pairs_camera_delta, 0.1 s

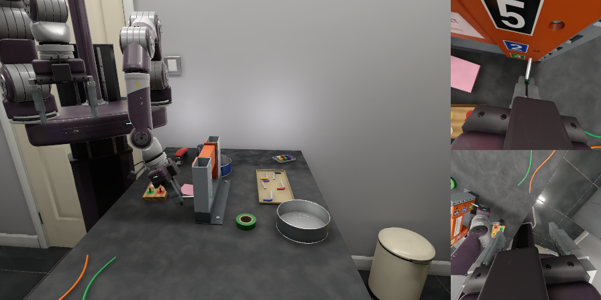R -364 -83 613, 1 94 35, -82 21 -53, 94. L -148 153 830, 45 86 26, -11 34 -93, 7. Base. Camera 501, -1 -94 -35

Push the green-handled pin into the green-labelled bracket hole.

R: position x=+0 y=+0 z=+0 | L: position x=+1 y=+0 z=-1 rotation rx=+0.3 ry=-0.3 rz=+0.7 grip=-7 | base forward=+0 left=+0 turn_left=+0.0
